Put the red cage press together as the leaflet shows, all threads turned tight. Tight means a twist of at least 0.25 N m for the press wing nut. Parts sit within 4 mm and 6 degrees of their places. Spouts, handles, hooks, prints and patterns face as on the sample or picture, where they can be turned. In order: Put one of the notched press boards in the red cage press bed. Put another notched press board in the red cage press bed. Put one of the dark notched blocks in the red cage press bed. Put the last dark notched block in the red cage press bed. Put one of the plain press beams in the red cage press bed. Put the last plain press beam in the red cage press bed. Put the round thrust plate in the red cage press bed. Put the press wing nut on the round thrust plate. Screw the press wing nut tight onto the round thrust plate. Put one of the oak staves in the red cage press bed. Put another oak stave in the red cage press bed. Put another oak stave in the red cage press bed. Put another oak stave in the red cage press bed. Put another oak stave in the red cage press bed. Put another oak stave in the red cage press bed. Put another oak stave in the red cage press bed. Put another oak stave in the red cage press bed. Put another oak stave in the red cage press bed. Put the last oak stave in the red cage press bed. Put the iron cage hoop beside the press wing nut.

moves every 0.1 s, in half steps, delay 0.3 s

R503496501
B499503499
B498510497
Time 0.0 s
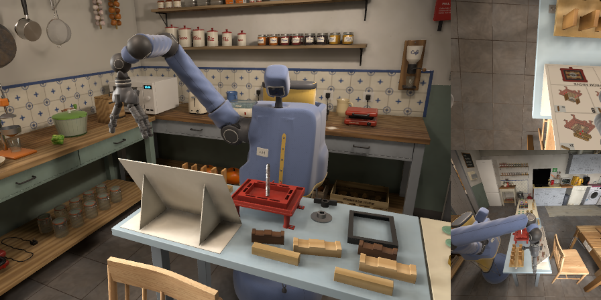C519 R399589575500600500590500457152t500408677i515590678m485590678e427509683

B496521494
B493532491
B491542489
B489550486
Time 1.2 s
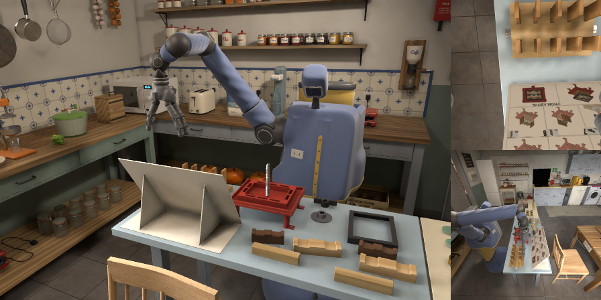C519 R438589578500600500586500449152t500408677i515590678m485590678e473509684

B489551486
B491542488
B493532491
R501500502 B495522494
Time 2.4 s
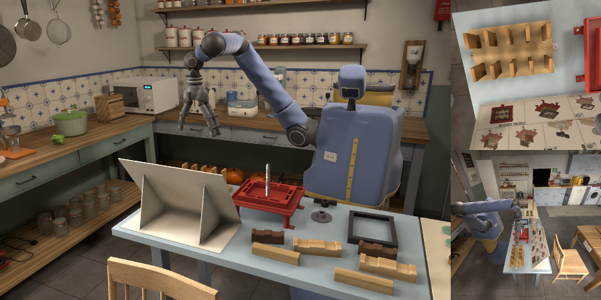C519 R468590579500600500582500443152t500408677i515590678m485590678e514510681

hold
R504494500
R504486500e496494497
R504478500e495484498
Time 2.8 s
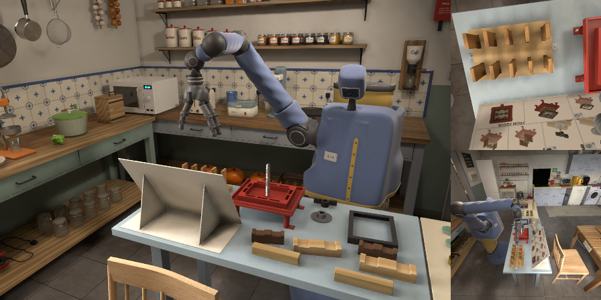C519 R469589579500600500582500443152t500408677i515590678m485590678e514509681

R503470501e493474499
R503462501e493468499
R503454501e495462498
R504446500e498458496
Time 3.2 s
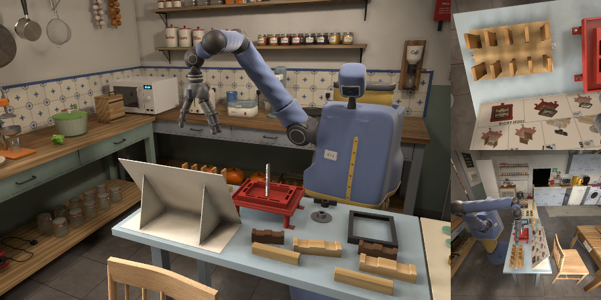C519 R469587578500600500582500443152t500408677i515590678m485590678e514507681

R504444500e502456495
R504446500e502456495
R503452501e496460497
R503454501e495462498
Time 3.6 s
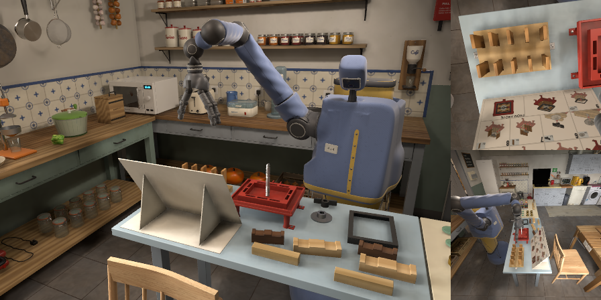C519 R469577579500600500582500442152t500408677i515590678m485590678e515499681

R503458501e493462499
R503456501e495460498
R503454501e495460498
R505452502e496460497
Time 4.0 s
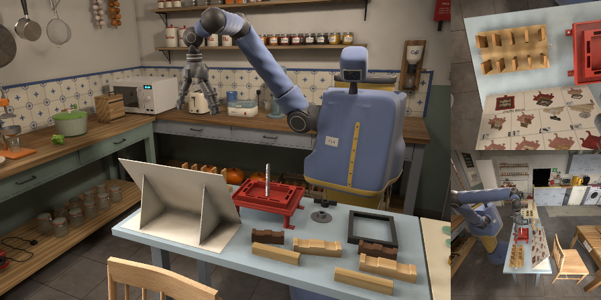C519 R469567579500600500582500442152t500408677i515590678m485590678e515489680

R505454502e496460497
R504456500e495462498
R503458501e492462497
R503454501e494462497
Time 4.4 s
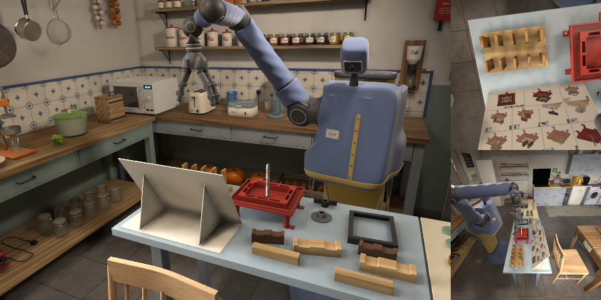C519 R469558579500600500582500443152t500408677i515590678m485590678e515480680

R503454501e495462498
R504452500e496460497
R504456500e495460498
R504456500e495460498
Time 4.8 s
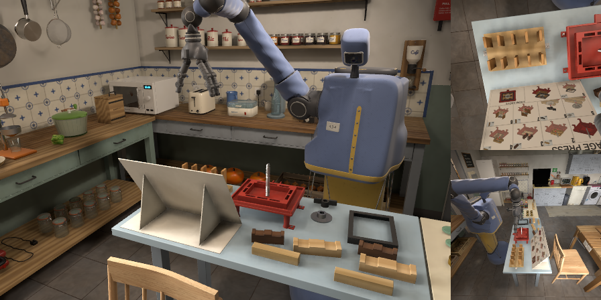C519 R469549579500600500582500442152t500408677i515590678m485590678e515471680

R503454501e495462498
R503452501e495462498
R505456502e495462498
R504454500e496460497
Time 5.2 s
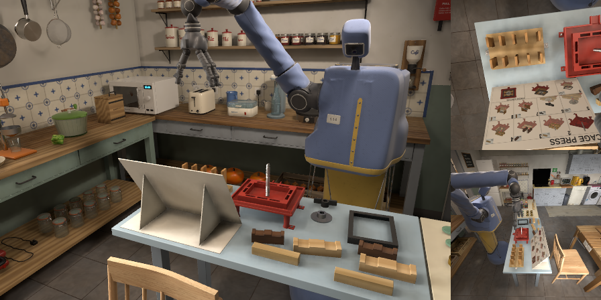C519 R469540579500600500582500443152t500408677i515590678m485590678e515462680

R504454500e495460496
R504454500e494462497
R505456502e493462499
R503456501e495460498
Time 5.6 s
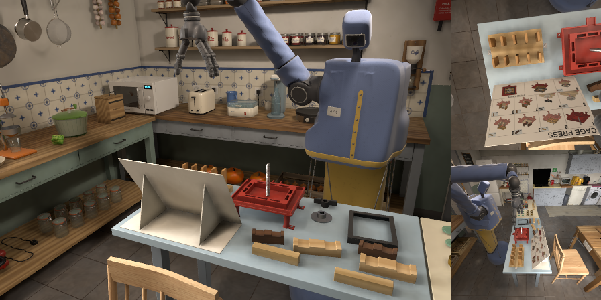C519 R469531579500600500582500443152t500408677i515590678m485590678e515453680

R503458501e493462499
R504462500e488466499
R505472502e488472502
R505480502e491484500
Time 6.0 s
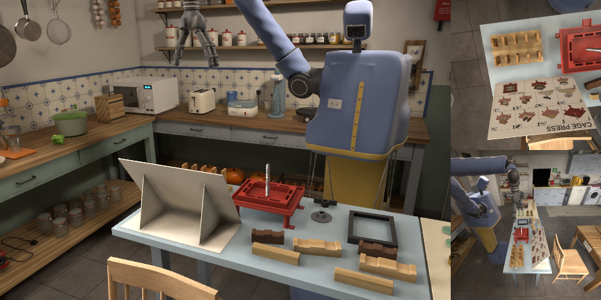C519 R469523579500600500582500443152t500408677i515590678m485590678e515444680

hold
hold
hold
hold
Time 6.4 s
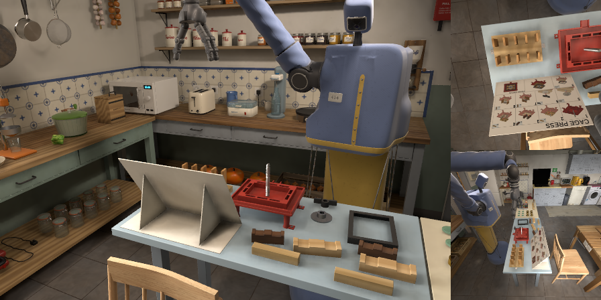C519 R469518579500600500582500443152t500408677i515590678m485590678e514438681

R504496500 E499500
E484504
E457511
E429518
E416521
E427518
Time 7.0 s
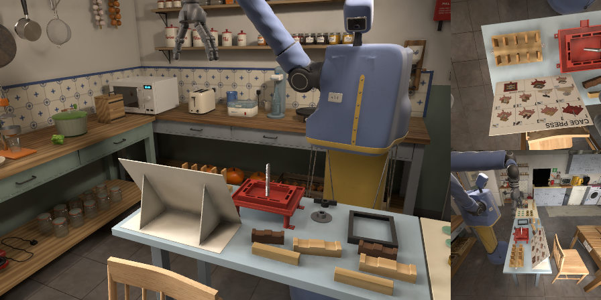C519 R469518579500600500582500443152t500408677i515590678m485590678e514438681

hold
hold
hold
hold
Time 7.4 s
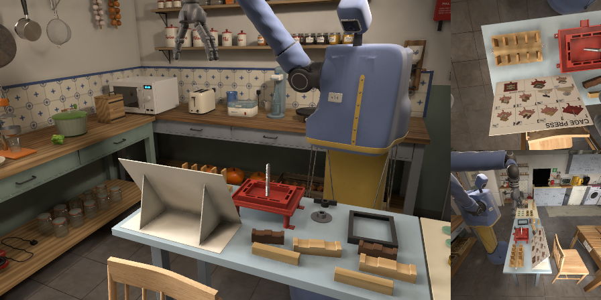C519 R469518579500600500582500443152t500408677i515590678m485590678e514438681

hold
hold
hold
hold
hold
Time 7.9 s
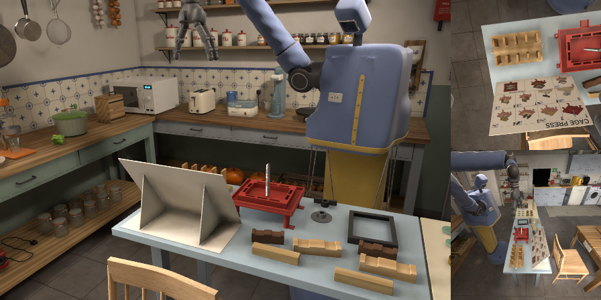C519 R469518579500600500582500443152t500408677i515590678m485590678e514438681

R503496503
R500496506
R501496508497500500500
R501496508
R498494512
R497494513498500499500e498502512
R497496513496500499500e496504517
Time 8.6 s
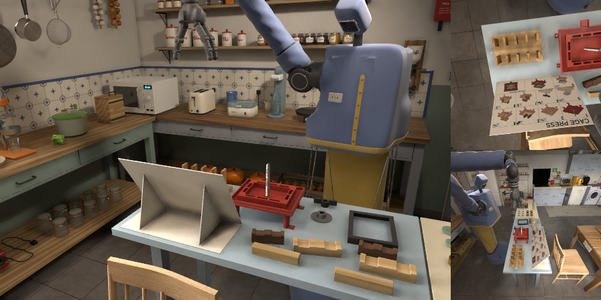C519 R468518580500600499582500443152t500408677i515590678m485590678e514438682

R497496516
R494496519496500499500
R494496519496500499500
R495496522496500499500e495508527
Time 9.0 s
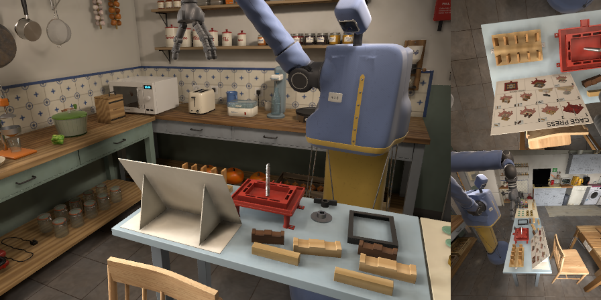C519 R467518582500600497582498443152t500408677i515590678m485590678e514438685

R493496523496498499500e498508530
R494498526494498498500e496510533
R494498526493500499500e493514536
R492498528493500499500e492514538
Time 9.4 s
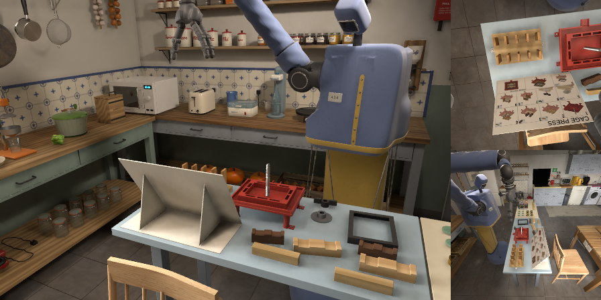C519 R465517586501600494582495443152t500408677i515590678m485590678e513440691

R492500528493498499500e490516539
R492500528493498496500e490518539
R493502530493498496500e491520542
R493502530491498498500e491522545
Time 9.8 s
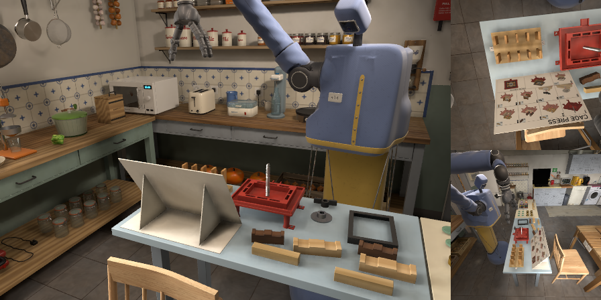C519 R462518592503599489582491444152t500408677i515590678m485590678e513442699

R494504529491498498500e492522546
R494506532491498498500e491526548
R495506530490498497500e490528549
R495508530490498497500e490530549
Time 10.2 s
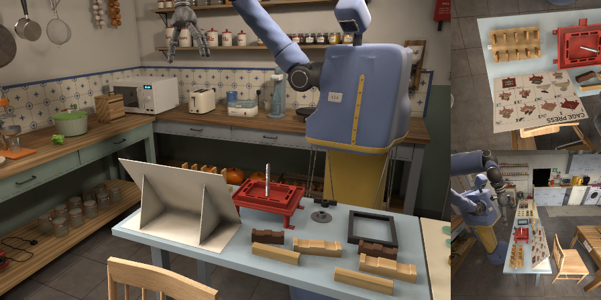C519 R460519597505598483583486446152t500408677i515590678m485590678e512445708

R495510530490498497500e490532549
R497512529490496497500e489536551
R498512527488496495500e489538551
R499516526488496495500e489540551
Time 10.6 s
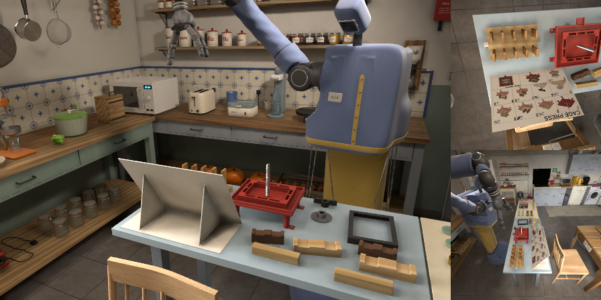C519 R458521604508597476583480448152t500408677i515590678m485590678e511450719

R502516523487494497500e489544551
R503516521487494497500e489546551
R504520520485494496500e487548549
R506520518485492496500e485552548
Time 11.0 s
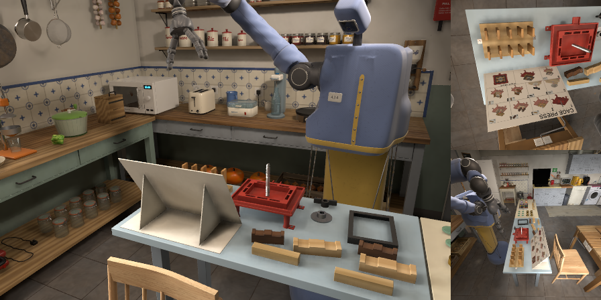C519 R457525609512594468584473453152t500408677i515590678m485590678e509458730

R508522515485492496500e485554545
R511522512485492496500e485556545
R512522508484492494500e485558542
R515524504484490494500e484564541
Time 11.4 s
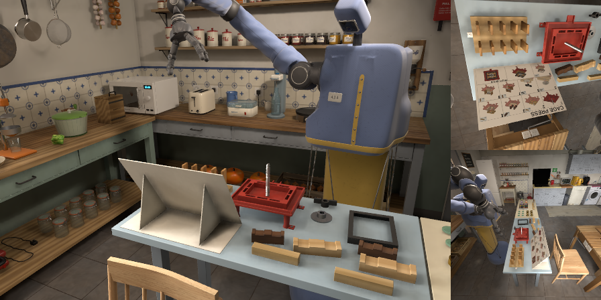C519 R458529613517590459585466461152t500408677i515590678m485590678e507467740

R518524500484490494500e482566537
R521524497484490494500e482566534
R524524494483488496500e480568533
R525524489481488494500e480570530
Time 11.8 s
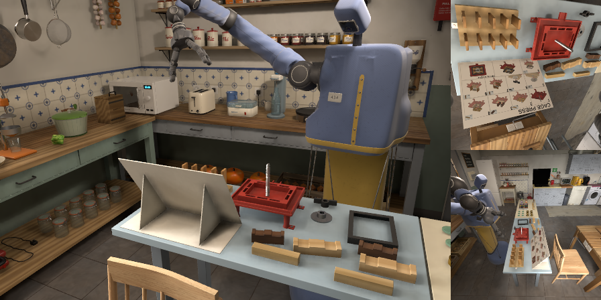C519 R460535614523584451586459471152t500408677i515590678m485590678e504479749

R527520486481488494500e479572524
R530520483481488494500e479572519
R530520481483486496500
R531520479483486496500
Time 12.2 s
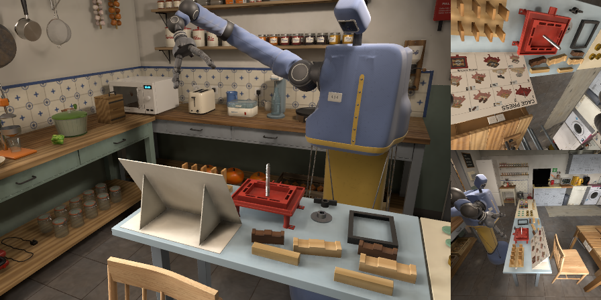C519 R464540612531576442586452483152t500408677i515590678m485590678e501493756

R531522476483488496500
R529522475483488496500
R526522475484488494500
R523524473485488496500e474568494
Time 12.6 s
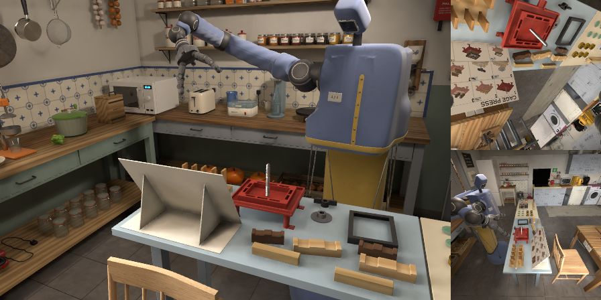C519 R470545607539567437585448498152t500408677i515590678m485590678e496507759

R522526471487490497500e475566492
R520528470487490497500e475566486
R519530469488490495500e475562484
R516532466490492497500e475558476
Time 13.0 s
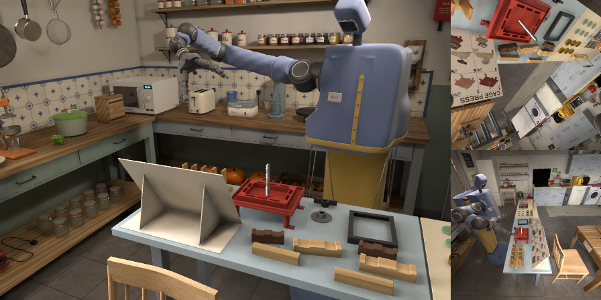C519 R475551601547558433583446511152t500408677i515590678m485590678e490522759

R517534465491492498500e477552475
R520532462491490498500e475548471
R522532458493490499500e472546465
R523530457493490499500e473544461
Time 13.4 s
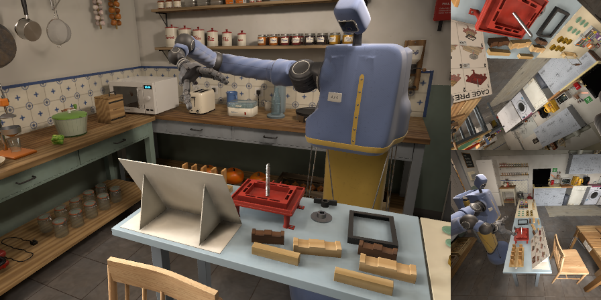C519 R478558594553551432581445521152t500408677i515590678m485590678e484536754

R526528454494490500500e474538460
R530530452494488500500e472538455
R534526450494488500500e473536451
R537524447494488500500e475532450
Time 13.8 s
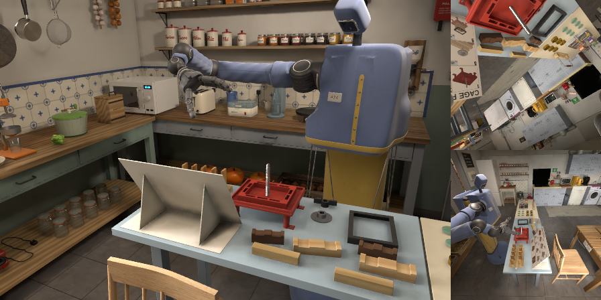C519 R483565586559547434578445530152t500408677i515590678m485590678e478547747

R540524447496488502500e472524447
R542520447495486503500e474520444
R545520447496486505500e475520440
R548518446496486505500e475512440
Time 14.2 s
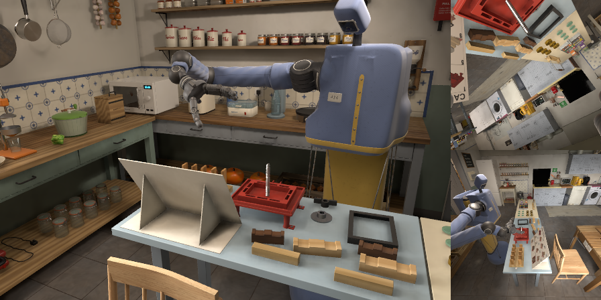C519 R489571575564545438575447539152t500408677i515590678m485590678e472555736

R550516448498486506500e475506437
R548514449498486506500e478504437
R551514449496486507500e478500437
R553514450498486509500e480498434
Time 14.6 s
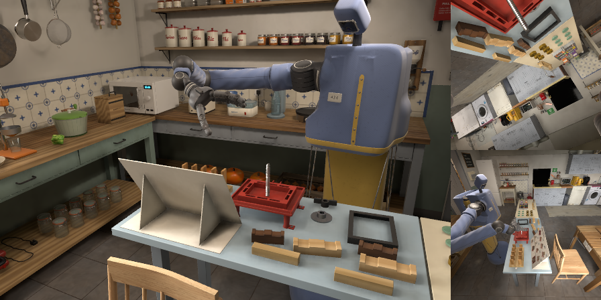C519 R498576563569545444572450549152t500408677i515590678m485590678e466559722

R553512453498484509500e482492432
R554510454498484509500e482486432
R553510456498486512500e485484435
R552508460500486513500e488478434
